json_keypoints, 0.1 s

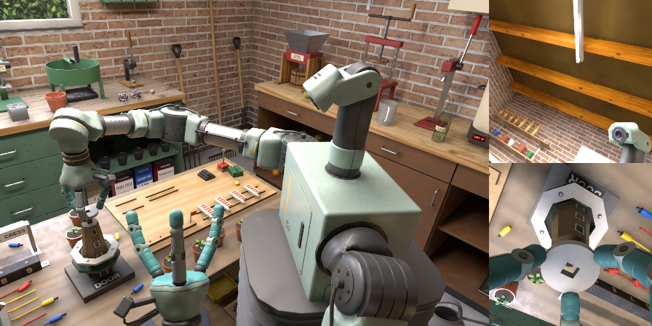R 600 -233 241, 0 -1 -100, 81 59 0, 47, tips 0 -32 146, 27 15 146, -27 15 145. L 340 117 474, 5 -56 83, -6 82 57, 142, tips 0 82 147, 71 -41 147, -71 -41 147. Base. Camera 304 562 813, -13 -87 -48, -99 12 5
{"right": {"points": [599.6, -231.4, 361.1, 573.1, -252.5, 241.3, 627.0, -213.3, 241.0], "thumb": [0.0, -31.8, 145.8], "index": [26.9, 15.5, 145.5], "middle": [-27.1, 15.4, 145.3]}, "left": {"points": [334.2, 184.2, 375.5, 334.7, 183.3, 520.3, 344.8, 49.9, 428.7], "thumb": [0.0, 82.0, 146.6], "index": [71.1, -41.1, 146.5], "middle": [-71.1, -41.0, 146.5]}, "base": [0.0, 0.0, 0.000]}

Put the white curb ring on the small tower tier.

{"right": {"points": [598.9, -231.0, 354.8, 578.4, -247.6, 234.9, 620.2, -217.2, 234.7], "thumb": [0.0, -26.2, 144.4], "index": [20.0, 11.3, 143.5], "middle": [-20.2, 11.3, 143.3]}, "left": {"points": [334.3, 184.4, 375.5, 334.6, 183.4, 520.3, 344.8, 50.1, 428.6]}, "base": [0.1, 0.1, 0.000]}
